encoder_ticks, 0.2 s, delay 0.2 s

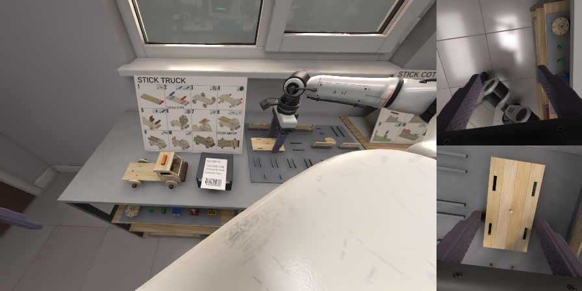R joints 65 88 -76 106 -94 79 -36, 365 -475 32, 0 0 -100, 81 -58 0, 86. L joints 103 65 -96 120 -82 93 -70, 380 280 147, -1 1 -100, 82 -57 -1, 86. Torso joints 267. Base. Head -33 49. Camera 136 -43 498, 55 -36 -75, -55 -84 0
2784,3048,1183,3259,975,2952,1643,86,3222,2785,961,3416,1119,3111,1256,86,267,0,0,2048,1671,2602

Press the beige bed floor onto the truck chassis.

2779,3046,1179,3258,971,2943,1644,86,3222,2785,961,3416,1119,3111,1255,86,267,0,0,2048,1671,2602
